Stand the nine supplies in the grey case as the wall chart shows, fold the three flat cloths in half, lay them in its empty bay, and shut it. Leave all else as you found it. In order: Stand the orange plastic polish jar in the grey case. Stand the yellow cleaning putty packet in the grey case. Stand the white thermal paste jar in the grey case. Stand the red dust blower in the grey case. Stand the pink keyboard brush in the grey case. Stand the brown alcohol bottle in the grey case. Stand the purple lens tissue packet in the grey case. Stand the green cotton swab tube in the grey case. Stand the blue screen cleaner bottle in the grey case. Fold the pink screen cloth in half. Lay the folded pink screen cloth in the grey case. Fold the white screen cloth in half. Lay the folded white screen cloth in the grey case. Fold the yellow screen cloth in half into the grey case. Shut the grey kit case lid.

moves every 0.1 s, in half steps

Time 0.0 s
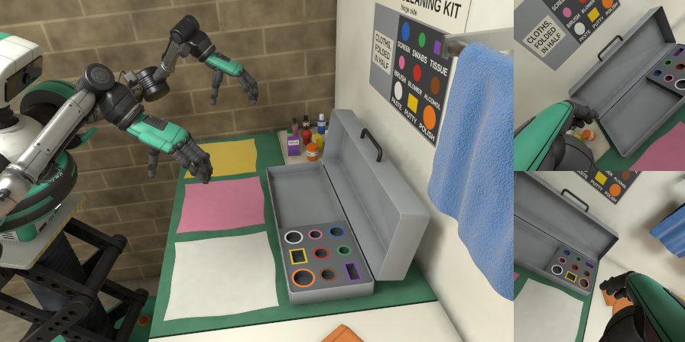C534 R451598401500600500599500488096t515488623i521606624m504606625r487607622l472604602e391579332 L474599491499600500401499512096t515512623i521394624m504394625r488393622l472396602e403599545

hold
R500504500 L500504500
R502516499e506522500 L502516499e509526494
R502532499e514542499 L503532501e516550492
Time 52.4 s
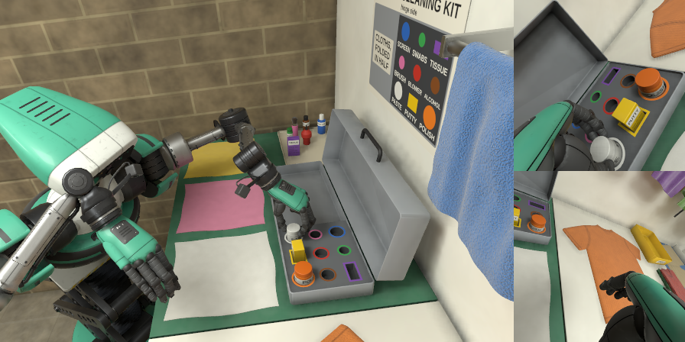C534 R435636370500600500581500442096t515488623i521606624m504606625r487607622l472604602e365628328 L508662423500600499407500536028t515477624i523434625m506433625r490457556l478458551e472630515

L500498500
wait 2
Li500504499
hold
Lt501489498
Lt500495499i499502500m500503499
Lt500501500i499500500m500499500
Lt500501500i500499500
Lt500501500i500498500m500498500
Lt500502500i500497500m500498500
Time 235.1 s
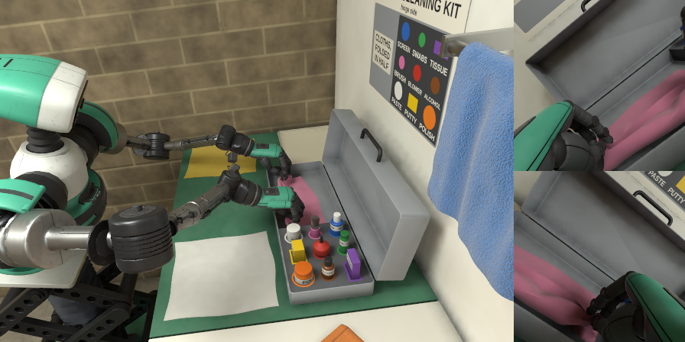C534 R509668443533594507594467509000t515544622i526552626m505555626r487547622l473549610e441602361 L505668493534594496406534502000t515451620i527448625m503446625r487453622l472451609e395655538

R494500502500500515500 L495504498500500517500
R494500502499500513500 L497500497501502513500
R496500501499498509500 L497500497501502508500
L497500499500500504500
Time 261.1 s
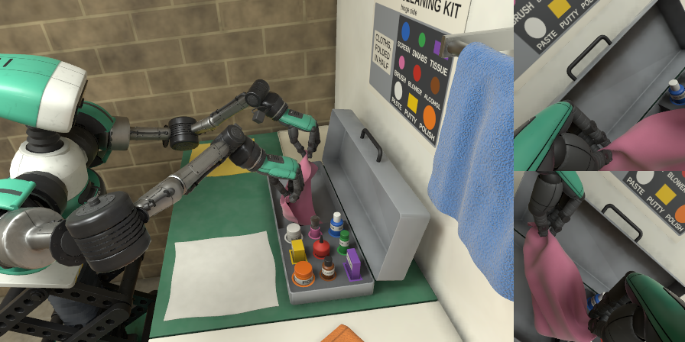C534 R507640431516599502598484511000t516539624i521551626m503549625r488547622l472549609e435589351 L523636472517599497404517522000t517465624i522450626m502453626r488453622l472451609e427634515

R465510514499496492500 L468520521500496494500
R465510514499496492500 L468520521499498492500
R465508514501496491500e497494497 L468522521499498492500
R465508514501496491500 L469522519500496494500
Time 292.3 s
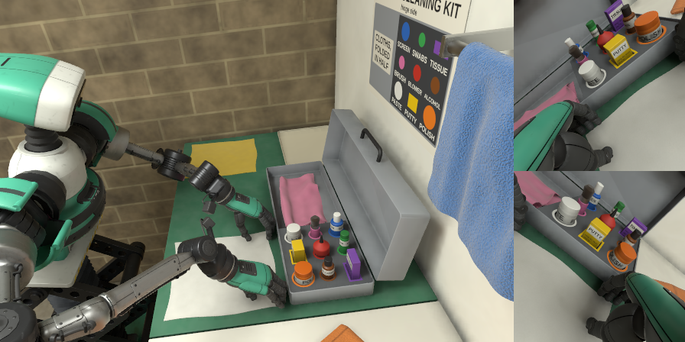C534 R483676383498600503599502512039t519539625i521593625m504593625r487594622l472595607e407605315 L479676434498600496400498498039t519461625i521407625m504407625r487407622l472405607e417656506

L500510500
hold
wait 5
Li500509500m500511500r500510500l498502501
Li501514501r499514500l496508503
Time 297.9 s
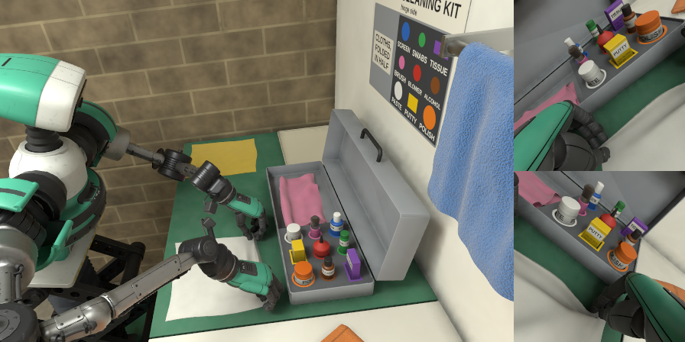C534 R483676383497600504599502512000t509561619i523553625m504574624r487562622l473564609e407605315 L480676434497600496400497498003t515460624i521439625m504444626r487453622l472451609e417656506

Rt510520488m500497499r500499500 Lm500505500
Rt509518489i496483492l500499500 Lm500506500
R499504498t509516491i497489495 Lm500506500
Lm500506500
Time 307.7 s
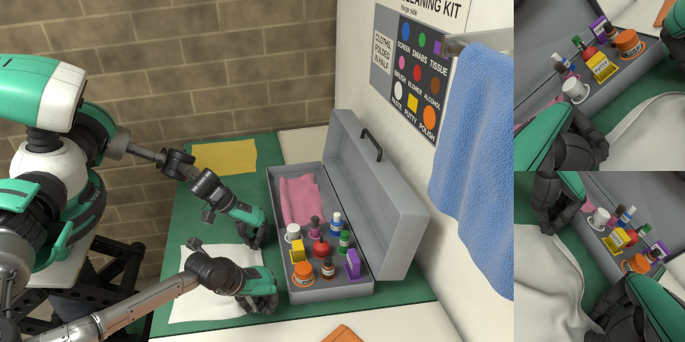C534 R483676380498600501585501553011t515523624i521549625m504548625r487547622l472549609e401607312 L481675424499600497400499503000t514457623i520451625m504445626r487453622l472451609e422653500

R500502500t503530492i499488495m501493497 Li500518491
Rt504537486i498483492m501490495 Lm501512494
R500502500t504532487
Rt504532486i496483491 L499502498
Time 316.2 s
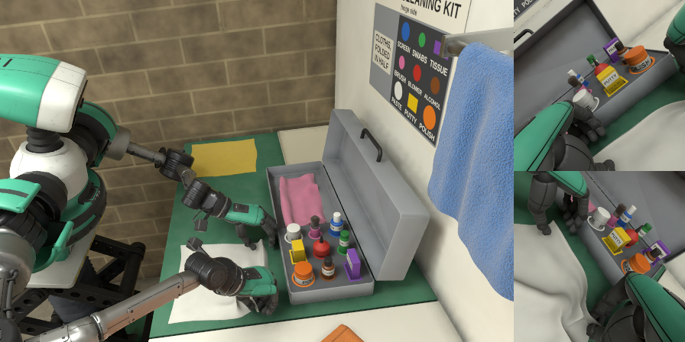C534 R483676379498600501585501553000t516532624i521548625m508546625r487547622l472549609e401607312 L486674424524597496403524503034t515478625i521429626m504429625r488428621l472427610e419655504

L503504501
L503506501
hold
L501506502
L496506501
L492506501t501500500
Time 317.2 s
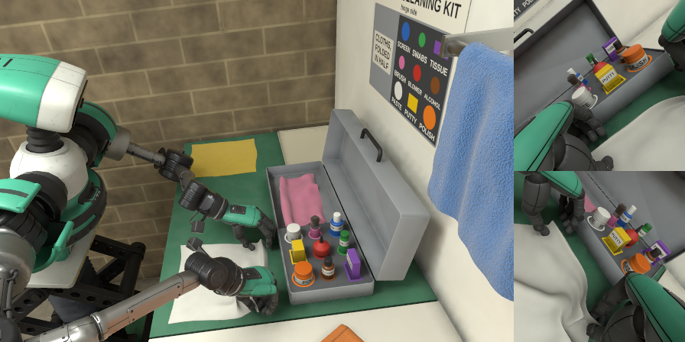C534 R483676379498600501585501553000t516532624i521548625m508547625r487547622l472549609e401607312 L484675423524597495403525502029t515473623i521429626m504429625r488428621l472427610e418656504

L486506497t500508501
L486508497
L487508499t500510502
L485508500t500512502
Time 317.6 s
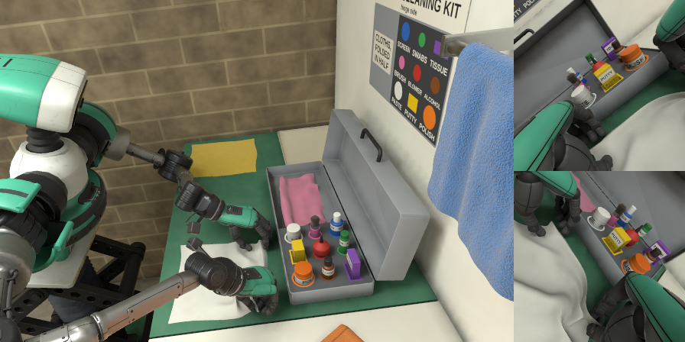C534 R483676379498600501585501553000t516532624i521548625m508547625r487547622l472549609e401607312 L482675423525597495403525503028t515472623i521429626m504429625r488428621l472427610e418657504

L484510498t500513502
L484510498t500515502
L484510498t500516502
L484510498t500518503
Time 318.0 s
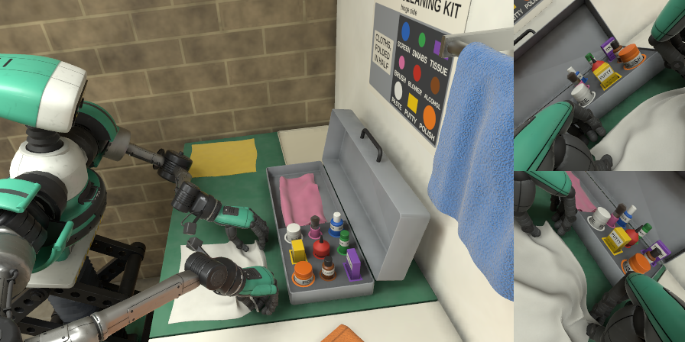C534 R483676379498600501585501553000t516532624i521548625m508547625r487547622l472549609e401607312 L479675423525597495403525502028t515471623i521429626m504429625r488428621l472427610e417658505

L484510498t500519503
L482512498t501520502
L482512498t501521502
L482512498t501522502
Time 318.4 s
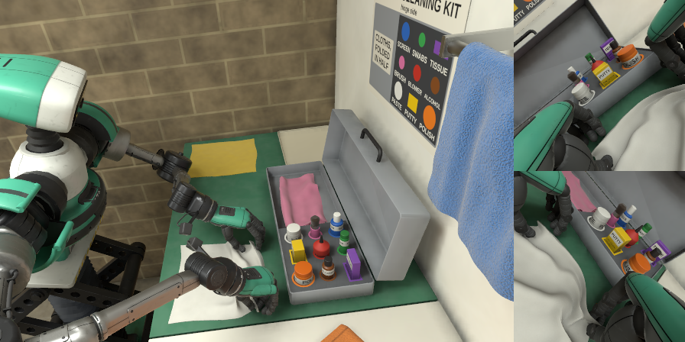C534 R483676379498600501585501553000t516532624i521548625m508547625r487547622l472549609e401607312 L477675423525597495403525502028t515472624i521429626m504429625r488428621l472427610e416658505

Lt500524502
L490514497t500524501
L493514498t500525501
Lt500526501
Lt500526501
Lt500527501
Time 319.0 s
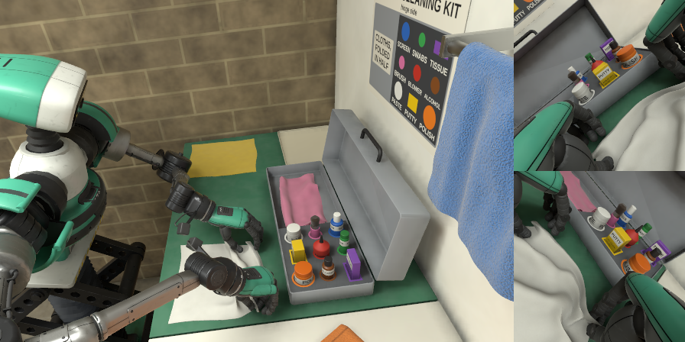C534 R483676379498600501585501553000t516532624i521548625m508547625r487547622l472549609e401607312 L476675423525597495403525502030t515474624i521429626m504429625r488428621l472427610e416658505

L495514498502500506500t500528500
L496514500501502508500t500528500
L497514499501502513500t500528500
L500516500501502514500t500526500
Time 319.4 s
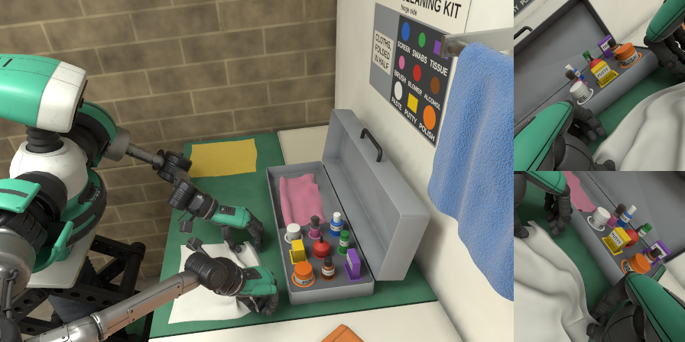C534 R483676379498600501585501553000t516532624i521548625m508547625r487547622l472549609e401607312 L476675423519598495402520503035t515479624i521429626m504429625r488428621l472427610e417658504

L501516497502502516500
L499514498503504518500
L500514500503504518500t500522500
L500514500500502517500t500519500
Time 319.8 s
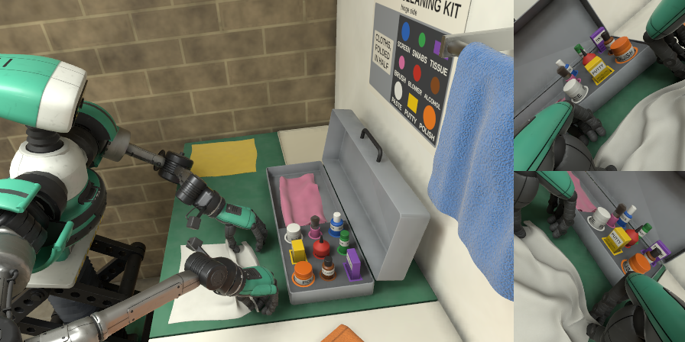C534 R483676379498600501585501553000t516532624i521548625m508547625r487547622l472549609e401607312 L477675422508600496400508505042t515485625i521429626m504429625r488428621l472427610e419657502

L502512499502502516500t500515500
L502512499502502516500t500512500
L500510500501504513500t500508500
L500508500499502509500t500504500
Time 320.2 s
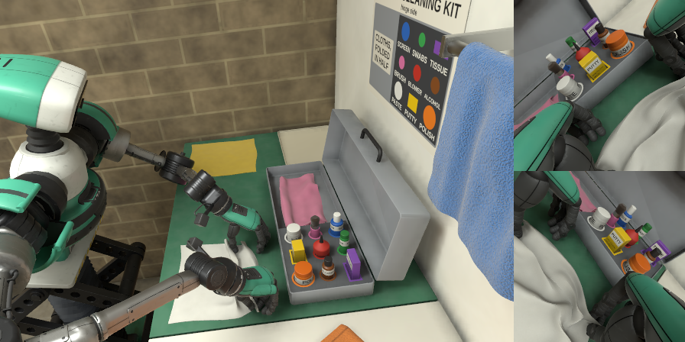C534 R483676379498600501585501553000t516532624i521548625m508547625r487547622l472549609e401607312 L478676422498600497400498507049t515493625i521428626m504428625r488428621l472427610e420656499

Lt500501500
Lt500490499
L498506501501500502500t500486499
Lt500488499i500500499
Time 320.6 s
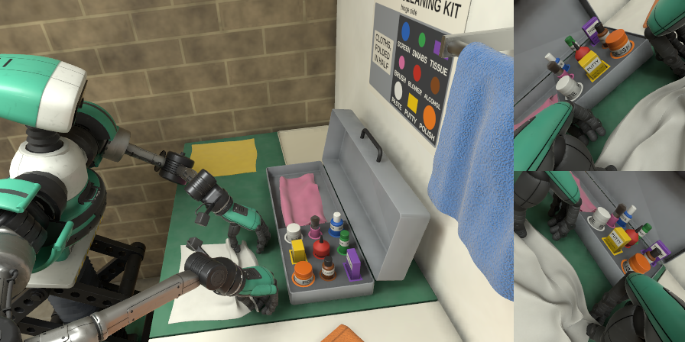C534 R483676379498600501585501553000t516532624i521548625m508547625r487547622l472549609e401607312 L478676422497600497400497507039t515483624i521428626m504428625r488428621l472427610e420655499

hold
Lt500497500
L498508501
Li500500501m500501501
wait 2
L498510501
hold
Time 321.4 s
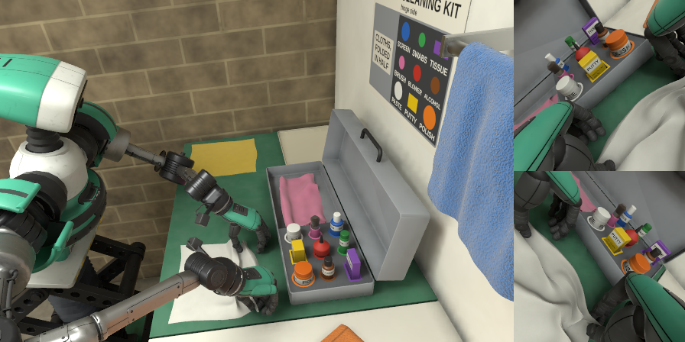C534 R483676379498600501585501553000t516532624i521548625m508547625r487547622l472549609e401607312 L478676422498600497400498507034t515478624i521429625m504429625r488428621l472427610e420655499

hold
hold
Li500500499
L498508501
hold
hold
Li500500501
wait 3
L500510500t500496500i500505500m500504500r500504500l500504500
L502508499501500502500t500495500i500506500m500505500r500505500
L502508499500500500500i500506500m500505500r500505500l500505500
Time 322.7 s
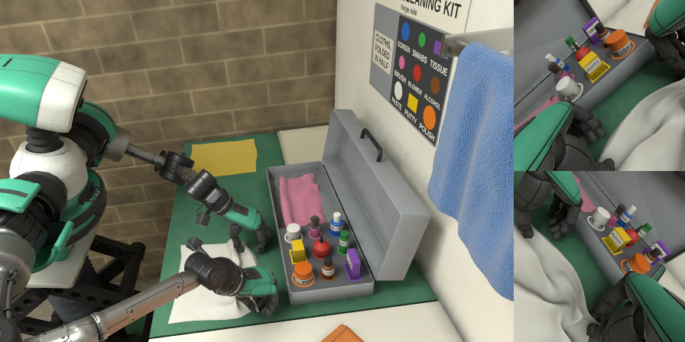C534 R483676379498600501585501553000t516532624i521548625m508547625r487547622l472549609e401607312 L478676422498600497400498507029t515475624i521431626m504431625r488432621l472430610e420655499

L504508499t500496500i500507499m500505500r500505500l500506500
L504508500t500496500i500508499m500505500r500505500l500506500
L506508500t500495500m500505500r500505500l501506499
L509508501t500499500i500505500m500505500r500505500l501507499
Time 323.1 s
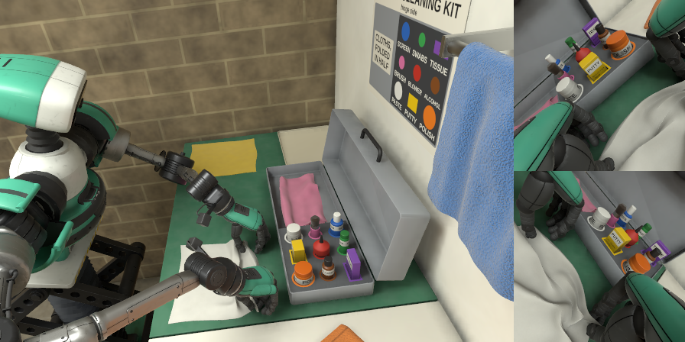C534 R483676379498600501585501553000t516532624i521548625m508547625r487547622l472549609e401607312 L479676422498600497400498507022t515475625i521439625m504437625r488438621l472437609e420655499

L509508501i500504500m500505500r500505500l500506500
L509506501i500505500m500505500r500505500l500504500
L509506501i500505500m500505500r500505500l500505500
L511506500i500505500m500505500r500505500l500505500
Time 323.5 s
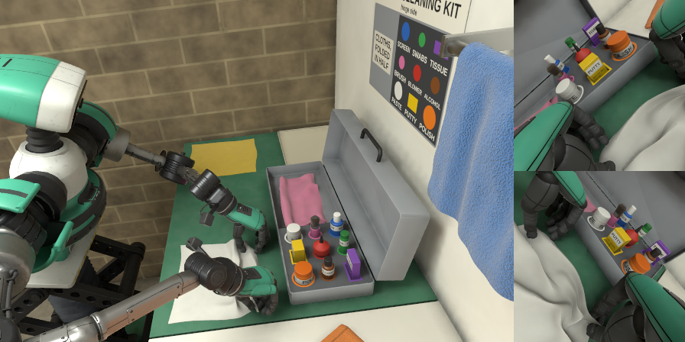C534 R483676379498600501585501553000t516532624i521548625m508547625r487547622l472549609e401607312 L480676422497600497400497507020t515479625i521445625m504443625r488444622l472444609e421655498

L511506500i500505500m500505500r500505500l500505500
L509506501i500505500m500505500r500505500l500505500
Li500505499m500505500r500505500
L503508501t500491499r500504500
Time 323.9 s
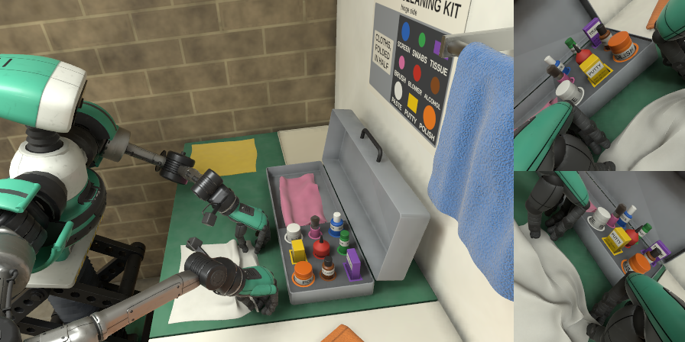C534 R483676379498600501585501553000t516532624i521548625m508547625r487547622l472549609e401607312 L482676422497600497400497507014t515479625i521451625m504450626r488451622l472450609e421654498

Lt501480496i499506498m500503498
Lt503467490i499511495m501506496
Lt505458483i498515492m501508495
Lt504469486
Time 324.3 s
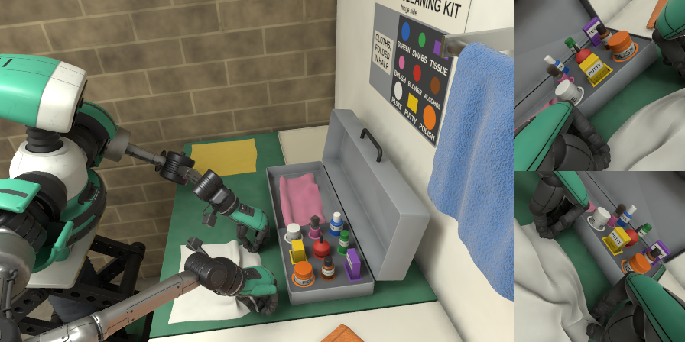C534 R483676379498600501585501553000t516532624i521548625m508547625r487547622l472549609e401607312 L482676422497600497400498507000t514464623i519456623m504454623r488453622l472451609e421654498

Lm500506497
Li498516492m500505498
Lt505473488
Lm502506498
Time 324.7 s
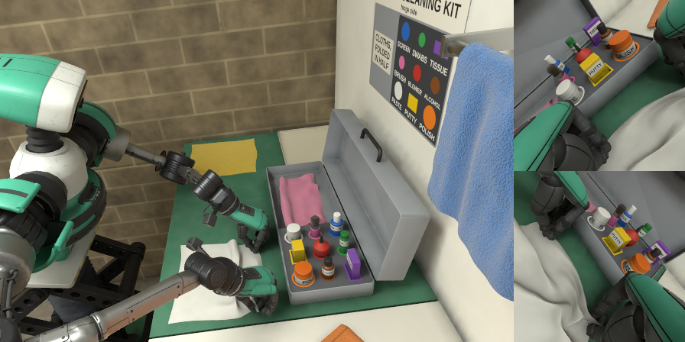C534 R483676379498600501585501553000t516532624i521548625m508547625r487547622l472549609e401607312 L482676422498600497400498506000t513460622i521455624m503457623r488453622l472451609e421655498

Lt505473487
L500500500t505474488i497515493m501505498
L499498498t504486494i499502499m501496500r499492501l498493501
L499496498t502507501i501487502m499482503r499482501l498482501
L497494499t501520502i501475502m500471504r500476500l500476500
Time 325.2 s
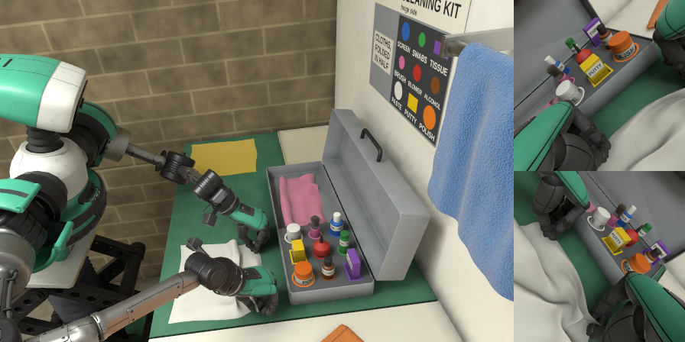C534 R483676379498600501585501553000t516532624i521548625m508547625r487547622l472549609e401607312 L482676422497600497400498507000t515460622i522451625m503451624r487444622l470443610e421654498

L496494501t500521502i500476500m500479501r501485499
L494496502i499484499m501488499r501491499
L494498502t500506500i499493499m501494499r500495500l501496499
L494498500r500496500
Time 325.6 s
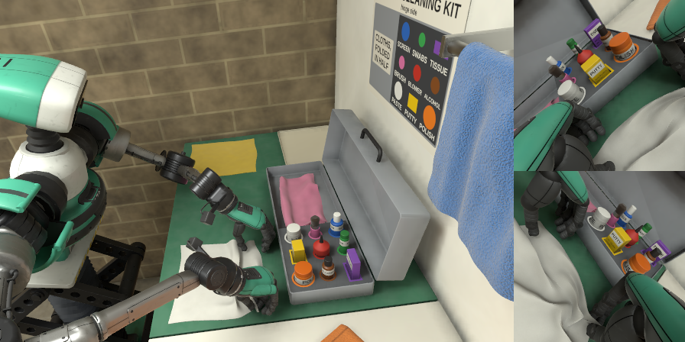C534 R483676379498600501585501553000t516532624i521548625m508547625r487547622l472549609e401607312 L481675422498600497400498507038t515480624i521427625m504428625r488427622l472425609e421654498

L496498500
L496496500
L496496500
L494498500
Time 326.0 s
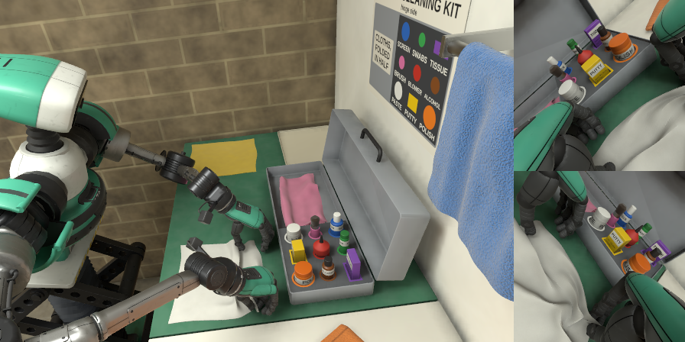C534 R483676379498600501585501553000t516532624i521548625m508547625r487547622l472549609e401607312 L480674422498600497400498507040t515481624i521426625m504426625r488425622l472423609e421655498

L494498502
L494498502
L496496501
hold
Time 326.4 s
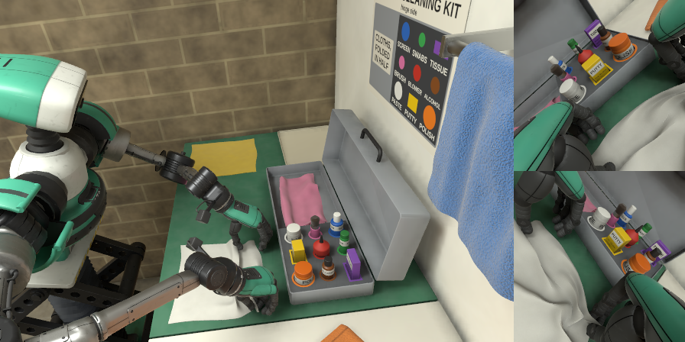C534 R483676379498600501585501553000t516532624i521548625m508547625r487547622l472549609e401607312 L479674423498600497400498507040t515481624i521426625m504426625r488425622l472423609e421655499

hold
L500500500
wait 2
L500502500500498500500
L499502503500494500500
L499504503502490499500
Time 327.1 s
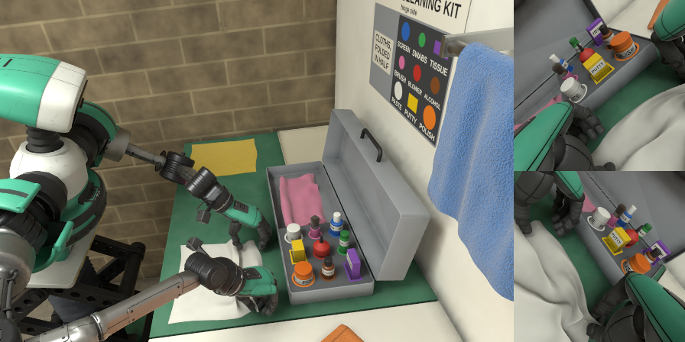C534 R483676379498600501585501553000t516532624i521548625m508547625r487547622l472549609e401607312 L478674423498600497400498504040t515481624i521426625m504426625r488425622l472423609e421655498

L497504503502488499500
L498504505502486499500
L498504505502486499500
L499504503502488499500
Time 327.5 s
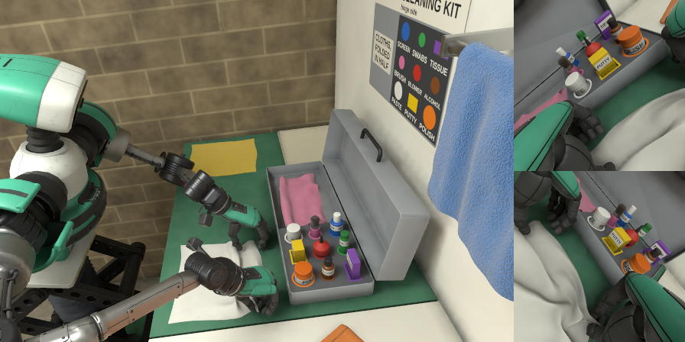C534 R483676379498600501585501553000t516532624i521548625m508547625r487547622l472549609e401607312 L478675424499600498400499494040t515481624i521426625m504426625r488425622l472423609e420655497

L501504502500492500500
L501502502
hold
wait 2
L500502500
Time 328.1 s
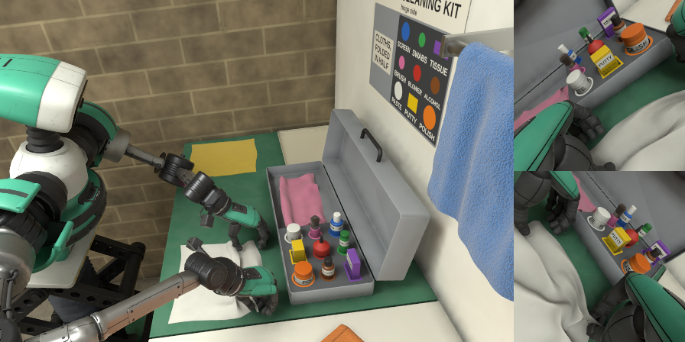C534 R483676379498600501585501553000t516532624i521548625m508547625r487547622l472549609e401607312 L478675424499600498400498492040t515481624i521426625m504426625r488425622l472423609e420656497

L500504500
L500508500
L500510500
L500510500
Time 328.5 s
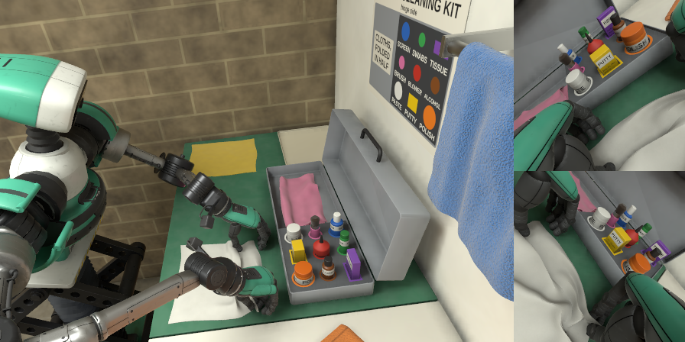C534 R483676379498600501585501553000t516532624i521548625m508547625r487547622l472549609e401607312 L478676424499600498400499492040t515481624i521426625m504426625r488425622l472423609e420656497

hold
L500510500
Lt501499501
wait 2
L500510500
L500508500
hold
Lt501500500
Lm500499501
hold
Lt501498500m500500501r500501500l500502500
Lt500494499i500504500m500505500r500505500l500506500
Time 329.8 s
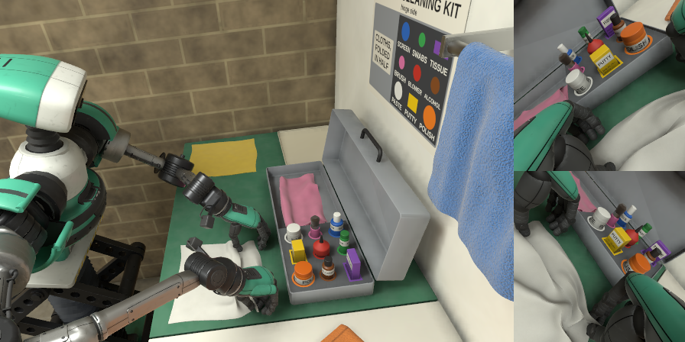C534 R483676379498600501585501553000t516532624i521548625m508547625r487547622l472549609e401607312 L478676424499600498400499492040t515481625i521426625m504426625r488426622l472425609e420656496

L497508499t500494500l500506500
Li500504501m500505500r500505500l501506500
L496508500t500495500i500504501m500506500r500505500l501506500
Lt501494500i500505500m500505500r500505500
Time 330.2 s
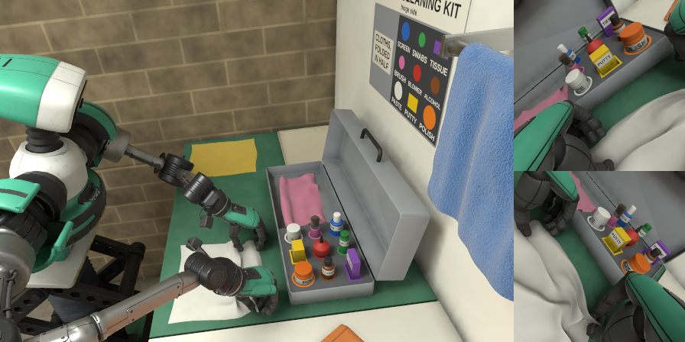C534 R483676379498600501585501553000t516532624i521548625m508547625r487547622l472549609e401607312 L478676424499600498400499492031t514476625i521431626m504431626r488433622l473433609e420656496

L498508501t501494500i500507500m500505500r500505500l500504500
Lt501493500i500508500m500506500r500505500l500504500
L498510501t501498500i500506500m500505500r500505500l500504500
L498508501t501499499i500507499m500506500r500505500l500504500
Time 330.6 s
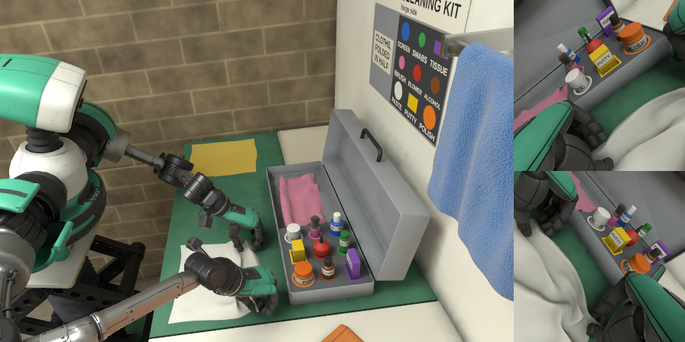C534 R483676379498600501585501553000t516532624i521548625m508547625r487547622l472549609e401607312 L477676424499600498400498492021t514474625i521439626m504438626r488439622l473438609e420656496

L498508501501500502500i500508499m500506500r500505500l500504500
Lm500506500r500505500l500504500
L498508501i500505500m500506500r500505500l500504500
L496510500i500505500m500506499r500505500l500504500
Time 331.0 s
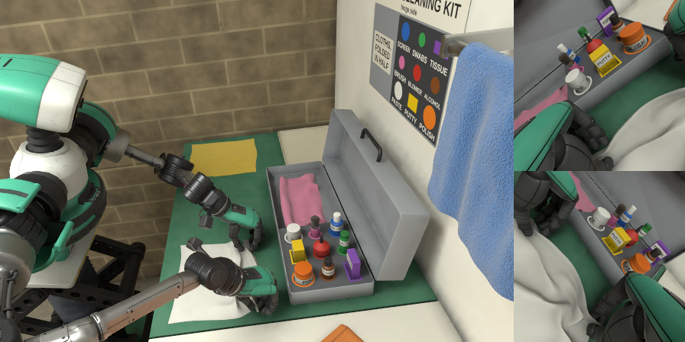C534 R483676379498600501585501553000t516532624i521548625m508547625r487547622l472549609e401607312 L477676424499600498400498492014t515474624i521446626m504443626r488446622l472443609e420656496

L494510500i500505500m500507499r500506500l500504500
L494508500i500506499m500506500r500506500l500505500
L496508500i500501499m500505500r500505500l500505500
Lm500505500l500504500
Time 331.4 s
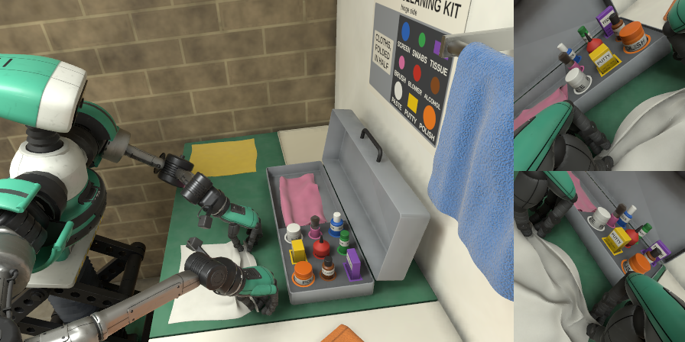C534 R483676379498600501585501553000t516532624i521548625m508547625r487547622l472549609e401607312 L477676424499600498400498492007t515473624i521452625m504449626r487452622l472449609e420656497

Lt501484497i499507497m501504498
Lt502472491i498513494m501507496
Lt504465486i498515492m501509495
hold
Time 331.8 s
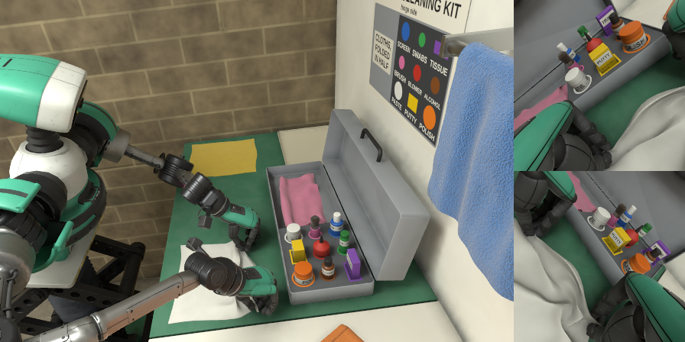C534 R483676379498600501585501553000t516532624i521548625m508547625r487547622l472549609e401607312 L477676424498600498400498492000t515466624i521454624m505455623r487453622l472451609e420657497

Lt504468486m500505498
Lt504468485i497517491m500506497
Lm501507497
hold
R500500500 L500506500t504468485
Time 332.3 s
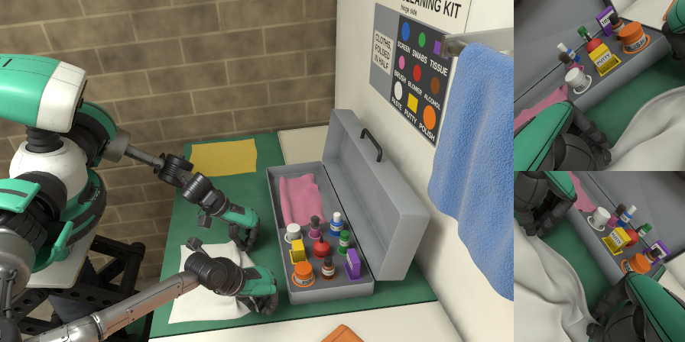C534 R483676379498600501585501553000t516532624i521548625m508547625r487547622l472549609e401607312 L477676424498600498400498492000t516465623i522453625m503456623r487453622l472451609e420657497

R500494500500502500500 L500502500
R500486500500504500500 L500494500500500500500
R500478500501506497500 L501484502e509486507
R500470500501508497500 L501472502500502496500e517474515
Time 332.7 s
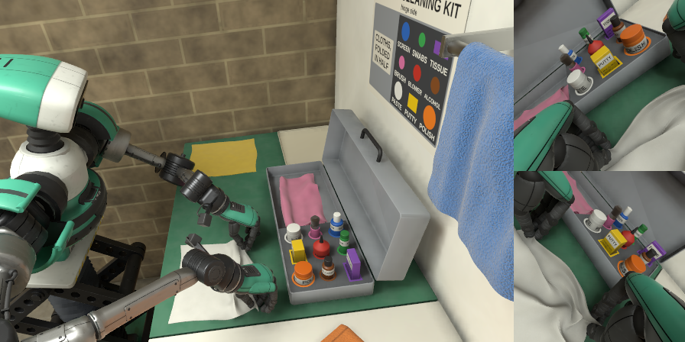C534 R483673379499600501586500551000t516532624i521548625m508547625r487547622l472549609e401607312 L477674424498600498400498492000t516464623i522452625m503456623r487453622l472451609e420656497

R500464500502512495500 L500464504500504494500e521466520
R498462501502514495500 L500462506500504494500e520464524
R498462501504516494500 L504462509500504494500e517468521
R498462501504518494500 L504462509499506492500e511478517
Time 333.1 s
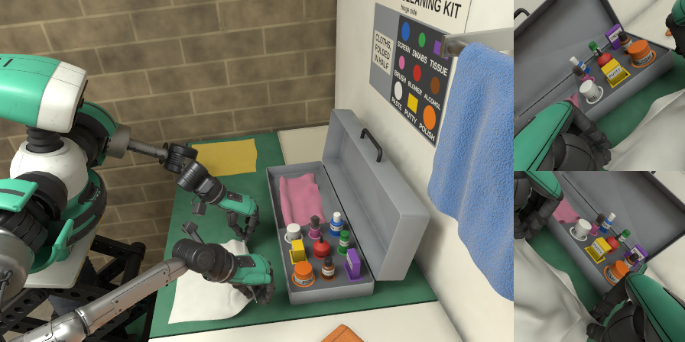C534 R483665380503600504591496541000t515532624i521548625m508547625r487547622l472549609e398607310 L477666425504600497400504495000t516464623i522453625m503456623r487453622l472451609e424649501

R498464501503518492500 L504464509499506492500e505486513
R497464499503518492500 L504464509499504492500
R497462499503518492500 L504462509501504491500
R497466499504518494500 L504466509502504493500
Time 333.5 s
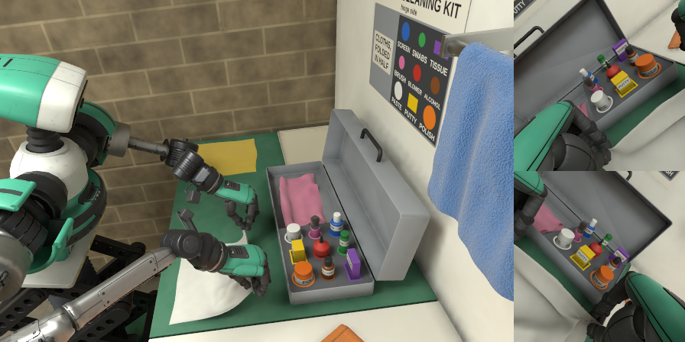C534 R482657380509599505595490529000t515532624i521548625m508547625r487547622l472549609e395606309 L478658427510599497400510499000t516464623i522452625m503456624r487453622l472451609e425646504

R500470500504516494500 L504470509500504494500
R499478498502512495500 L503478507500504496500
R499482498501508497500 L500484506500502496500
R501488497 L500490504
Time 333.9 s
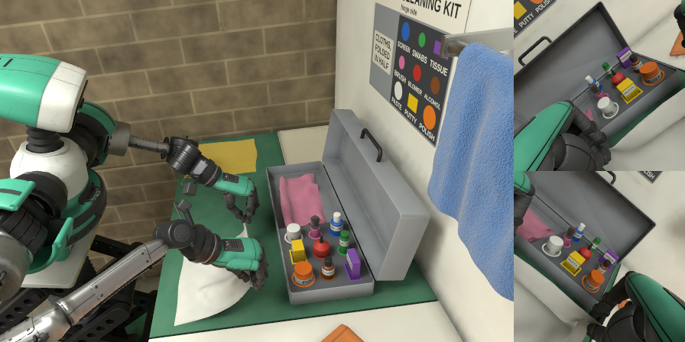C534 R482653380512599507597486521000t515532624i521548625m508547625r487547622l472549609e394606309 L479654428513599497401513501000t516464623i522452625m503456624r487453622l472451609e426644505

R501496497500502500500
R501500497 L501500504
hold
hold
R500496500 L501494504500502500500
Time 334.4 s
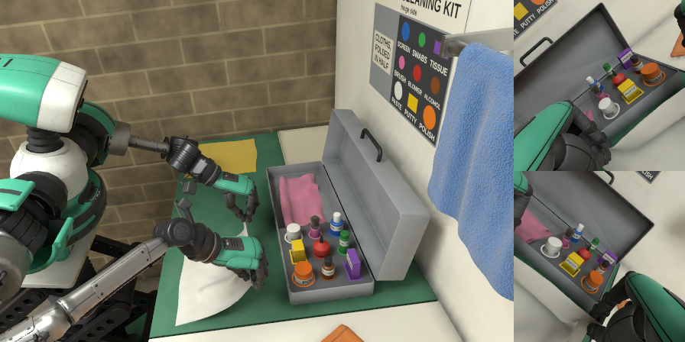C534 R483652380513599507597486520000t515532624i521548625m508547625r487547622l472549609e394606309 L479653428513599497401513501000t516464623i522452625m503456624r487453622l472451609e426644505

R503488501497498499500 L502486506502504499500
R505474507497498497500 L506474509503504497500
R507464512496498495500 L509464512503506497500
R509454518496498495500 L511454517503508497500
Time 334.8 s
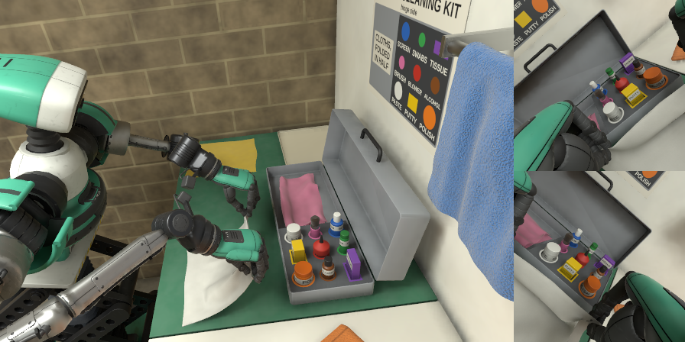C534 R483648381515599505597485521000t515532624i521548625m508547625r487547622l472549609e396605310 L480649429515599497401515504000t516464623i522452625m503456624r487453622l472451609e427642506

R511448523496496495500 L511448523504508494500
R513444532497496493500 L510444530503506492500e505470524
R510446537499498492500 L508444538503504490500
R508446542501500491500 L508446542501502491500
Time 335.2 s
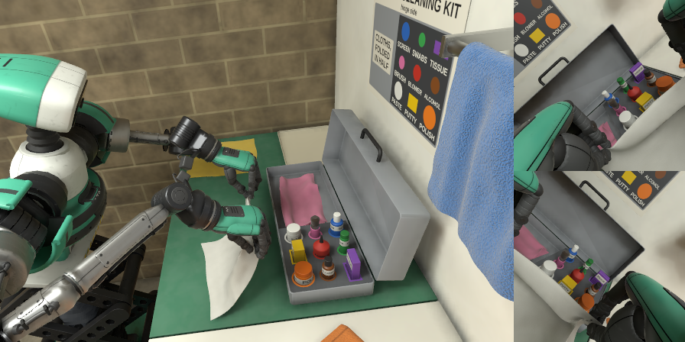C534 R486637387519598504595480523000t515532624i521548625m508547625r487547622l472549609e401600312 L483637435520598499402520509000t516463623i522452625m503456624r487453622l472451609e428636510

R506450543501500491500e527472519 L509450544501500491500
R507450545500500489500e524468518 L510448546501500491500
R506450543501500491500 L507448545501500491500
R506450543501500491500 L508450546501500491500
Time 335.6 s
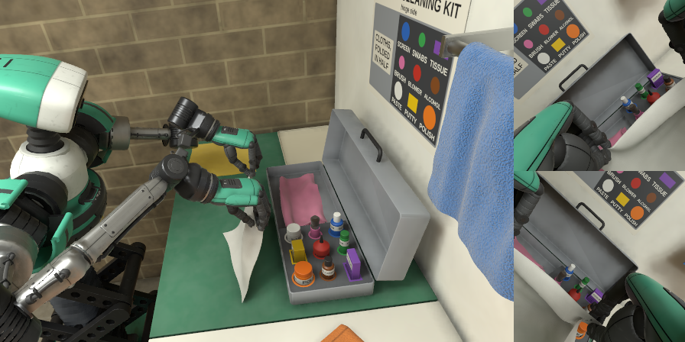C534 R488627397526597504594474522000t515532624i521548625m508547625r487547622l472549609e407594317 L485627444526597499404526509000t516463623i522452625m503456624r487453622l472451609e428633516

R509450544501500491500 L507450545501500491500
R510452546501500491500 L508452546501500491500
R510456548501498491500 L511458549501500491500
R511460549501498491500 L514462551501500491500
